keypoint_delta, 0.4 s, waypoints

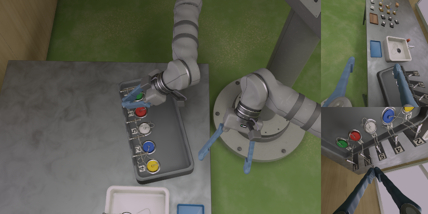R -135 1094 538, -70 71 -1, -8 -9 -99, 0. L 156 1067 331, -31 76 -57, -95 -21 24, 124. Camera 1278, -2 90 43, 100 3 0

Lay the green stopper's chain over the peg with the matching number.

R507543504501502511499499484 L500500500
